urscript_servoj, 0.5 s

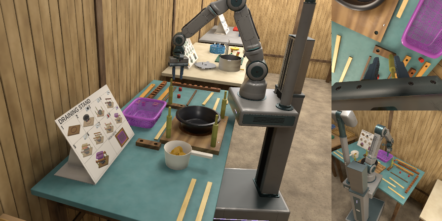R joints 12 20 4 114 -2 46 69, 494 -68 230, 0 0 -100, 97 23 0, 34. Torso joints 533. Base. Camera 552 1534 771, 0 -90 -43, -100 -2 4
servoj([0.2169, 0.3412, 0.0721, 1.9983, -0.0292, 0.8076, 1.2106])
rq_move(177)
set_torso([0.533])
set_base([0.000, 0.000, 0.0000])

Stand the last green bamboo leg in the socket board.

servoj([0.3237, 0.4449, 0.0322, 1.8252, -0.0246, 0.8726, 1.0604])
set_base([0.000, 0.000, 0.0004])
